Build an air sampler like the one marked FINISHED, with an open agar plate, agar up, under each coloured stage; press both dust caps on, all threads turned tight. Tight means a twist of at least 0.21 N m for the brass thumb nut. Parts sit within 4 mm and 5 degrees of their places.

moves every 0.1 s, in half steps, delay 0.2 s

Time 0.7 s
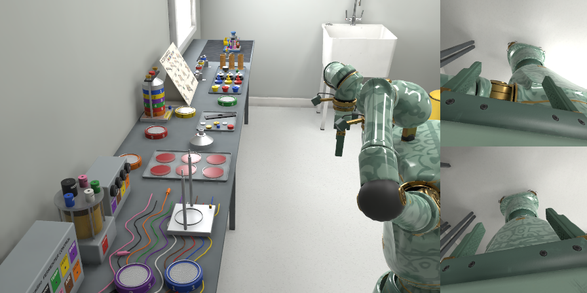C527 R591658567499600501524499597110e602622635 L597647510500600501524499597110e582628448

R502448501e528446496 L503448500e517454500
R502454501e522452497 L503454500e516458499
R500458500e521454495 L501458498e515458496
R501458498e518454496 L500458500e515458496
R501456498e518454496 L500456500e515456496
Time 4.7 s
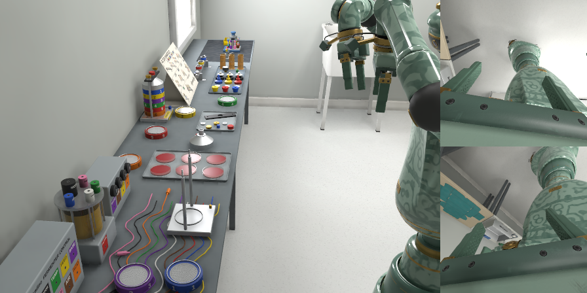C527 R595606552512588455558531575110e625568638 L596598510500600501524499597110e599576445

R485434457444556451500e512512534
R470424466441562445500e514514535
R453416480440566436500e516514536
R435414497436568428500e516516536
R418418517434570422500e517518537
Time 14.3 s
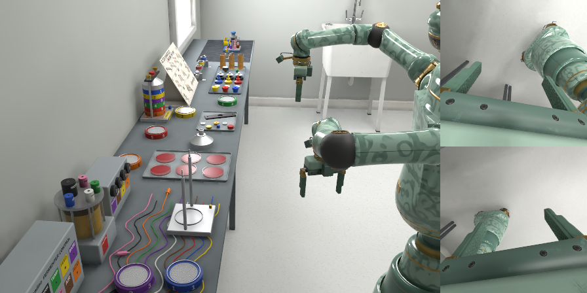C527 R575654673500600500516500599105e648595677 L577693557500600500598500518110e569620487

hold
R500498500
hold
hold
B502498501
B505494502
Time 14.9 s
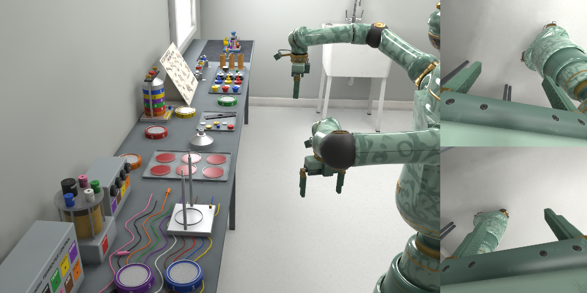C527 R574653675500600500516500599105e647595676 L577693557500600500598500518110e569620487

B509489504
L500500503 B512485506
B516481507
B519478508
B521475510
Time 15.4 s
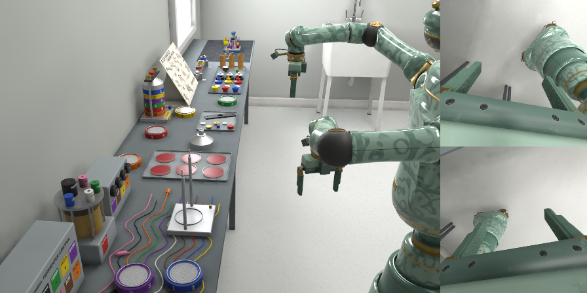C527 R570653679500600500515500599105e643595681 L575693561500600500598500519110e568620491

B522472511
B524470511
B526469511
B526469512
B526468512
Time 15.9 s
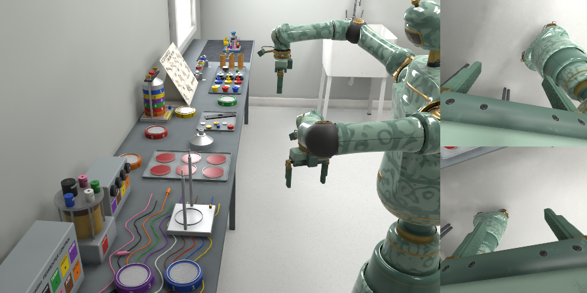C527 R558653691500600500512500599105e630595695 L567693573500600500597500523110e562620503

B526469512
B525471511
B522473510
B520476509
B517479508
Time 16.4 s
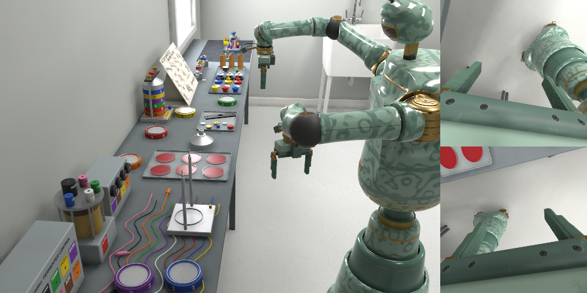C527 R542653705500600500507500600105e614595713 L556693588500600500596500527110e554620518

B514483507
B511486505
B508491503
B504495502
B502497501
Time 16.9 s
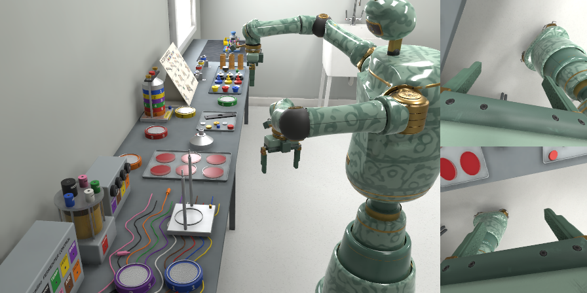C527 R531654714500600500505500600105e603595723 L549693597500600500596500530110e549620527

B504494502
B508487505
B512480507
B516474509
B519470510
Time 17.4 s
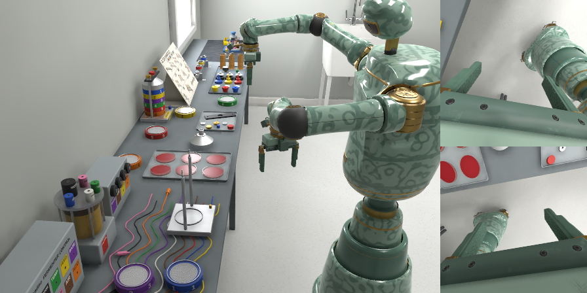C527 R529653716500600501504499600105e600595727 L547693600500600501595500531110e548620530

B522466512
B524463513
B525460514
B525459513
B524460513
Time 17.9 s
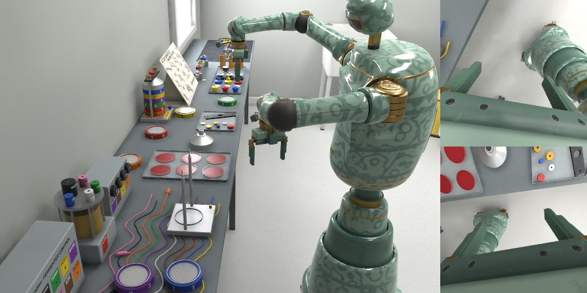C527 R515653729500600500500500600105e586595743 L538693614500600500594500534110e542620544

B524462513
B522465512
B520468511
B517473509
B514478508
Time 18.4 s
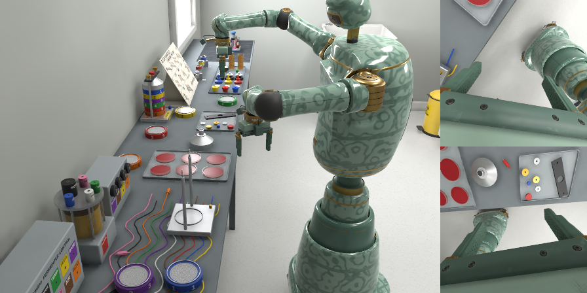C527 R498653745500600500495500600105e569595762 L527693631500600500592500539110e534620561

B510484506
B505491503
B502496501
B504493502
B508484505
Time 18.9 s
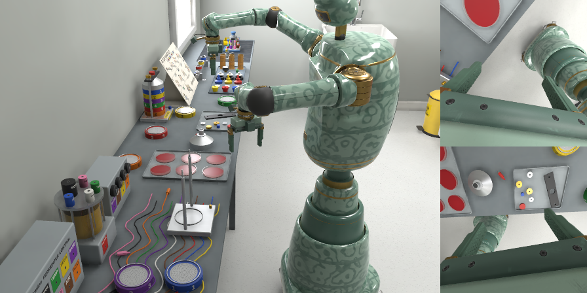C527 R489654753500600500492500600105e559595771 L521693639500600500591500541110e530620569

B512474508
B516466510
B520459512
B522455514
B524451515
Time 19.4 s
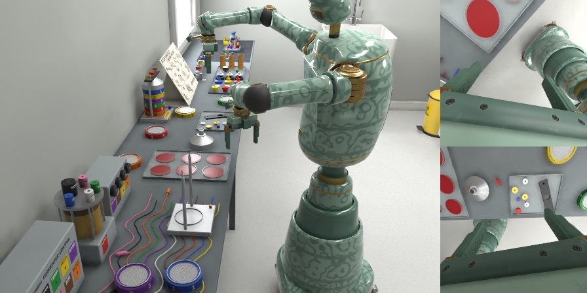C527 R482653760500600500490500600105e552595780 L516693647500600500590500543110e527620577

B525450515
B524451515
B523454515
B520458513
B517464511
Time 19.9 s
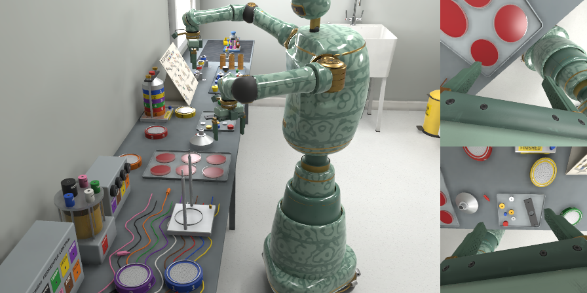C527 R464654778500600500485500599105e532595801 L504693667500600500588500548110e518620598

B513472508
B509481506
B505490503
hold
hold
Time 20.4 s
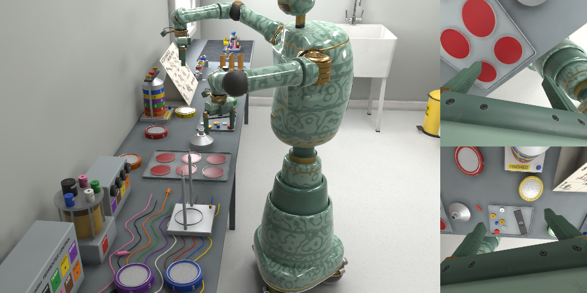C527 R450654790500600500481500598105e518595815 L495693680500600500586500551110e512620612

hold
hold
hold
hold
hold
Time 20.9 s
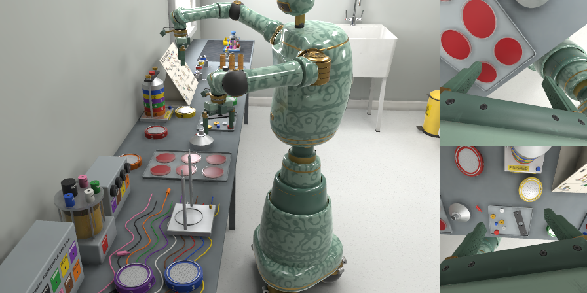C527 R450653790500600500481500598105e518595816 L495693680500600500586500551110e511620612

L500510497500500500491
L497522498
L494544495
L492562494
L490570493
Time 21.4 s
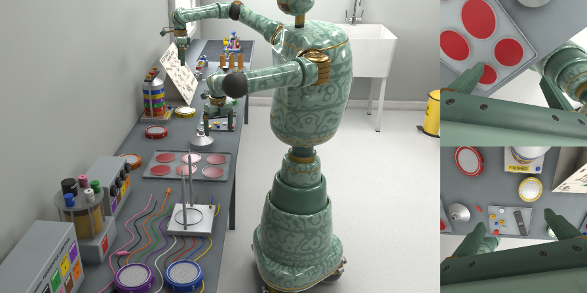C527 R450653790500600500481500598105e518595816 L494697680500600500586500551101e511621612

L490566493
L495552494
L498530496
L498512499
L500504500
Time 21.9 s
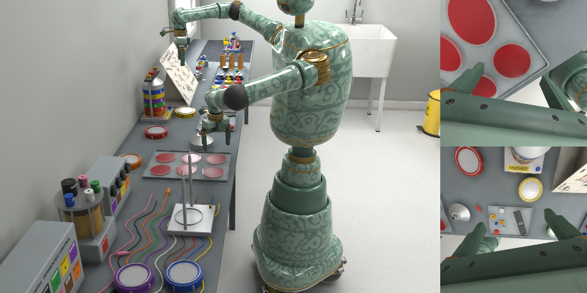C527 R450653790500600500481500598105e518595816 L491713678500600500586500552101e512633613

hold
hold
L500498500500498500500
hold
L500506500
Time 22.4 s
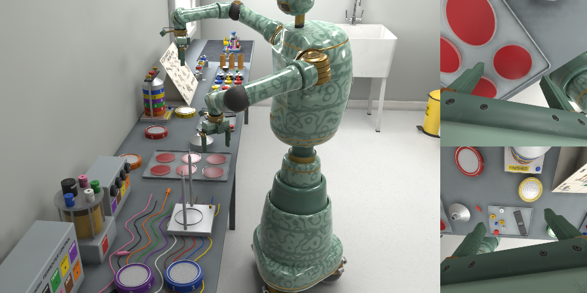C527 R450653790500600500481500598105e518595816 L491714678500600500586500552101e513634613

L500520500
L501534498
L500540497
L500538497
L500530500
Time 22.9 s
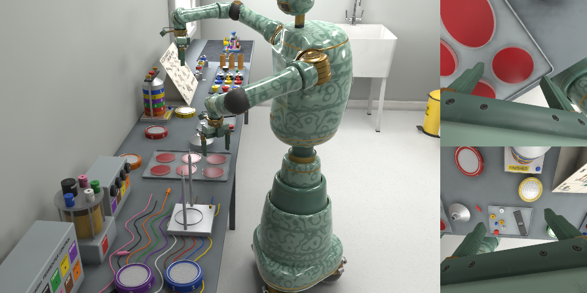C527 R450653790500600500481500598105e518595816 L491720678500600500585500552101e513637614

L501520498
L503508500
hold
hold
L500498500500500500483
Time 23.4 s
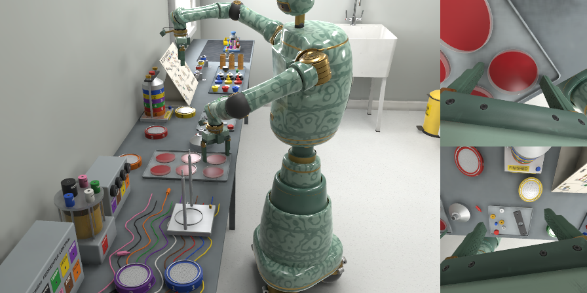C527 R450653790500600500481500598105e518595816 L491725678500600500585500552101e514641615

hold
hold
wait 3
L500488500
L501470498
L499446494
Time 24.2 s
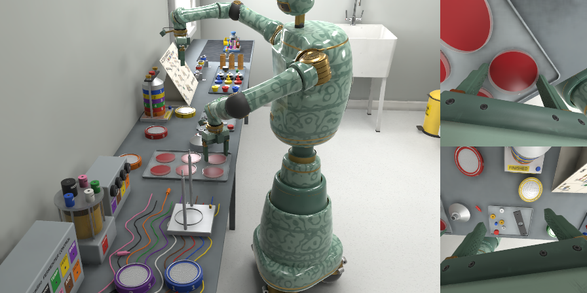C527 R450653790500600500481500598105e518595816 L491725678500600500585500552086e514641615

L497424488
L495410474
L493408455
L489412437
L486420428
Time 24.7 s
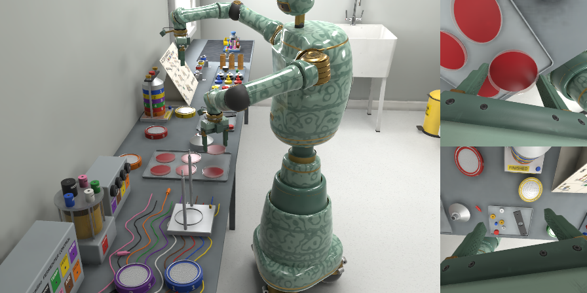C527 R450653790500600500481500598105e518595816 L490710675500600500585500552086e513631610

L484430421
L484436414500502497500
L483438411
L483440411
L482442410
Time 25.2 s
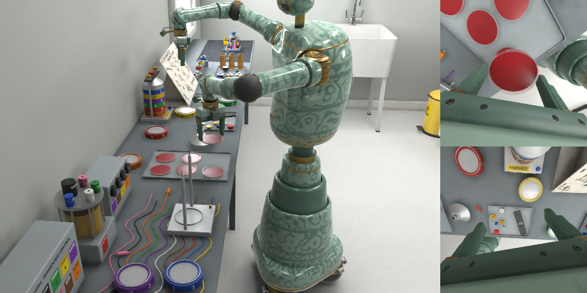C527 R450653790500600500481500598105e518595816 L486689655500600500586500552086e522618594

L482442410
L481442411
L481440411500502500500
L482444410
L481450407
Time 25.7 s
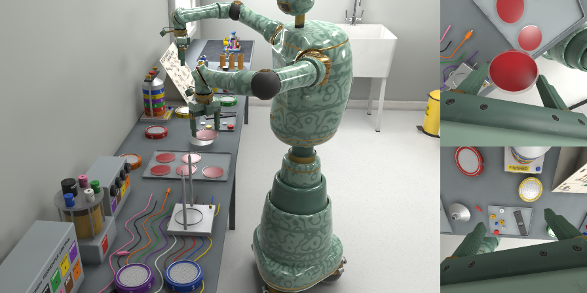C527 R450653790500600500481500598105e518595816 L482673631500600500586500551086e534611582

L481456404
L479464400
L478476397
L480488396498502499500
L479494393
